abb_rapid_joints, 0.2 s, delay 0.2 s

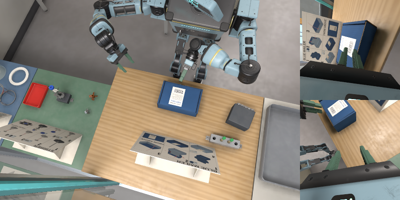R joints 103 76 -55 110 -64 80 -35, 469 -314 186, 20 58 -79, 94 -33 0, 60. L joints 124 16 -99 136 -145 98 25, 440 -6 120, 82 -20 -54, -55 -1 -83, 16. Torso joints 397. Base. Camera 1000 63 1337, -30 -16 -94, -29 95 -7
T_ROB_R: MoveAbsJ [103.1,75.8,-54.9,109.7,-63.8,79.8,-34.9], vmax, fine, tool0;
T_ROB_R: g_MoveTo 60.0;
T_ROB_L: MoveAbsJ [124.3,15.9,-98.6,135.8,-145.4,97.9,24.6], vmax, fine, tool0;
T_ROB_L: g_MoveTo 16.0;
Set_torso [396.7];
Set_base [0.0,0.0,0.0];

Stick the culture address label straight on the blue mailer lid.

T_ROB_L: MoveAbsJ [124.2,21.4,-92.7,121.8,-132.9,83.4,10.3], vmax, fine, tool0;
T_ROB_L: g_MoveTo 0.0;
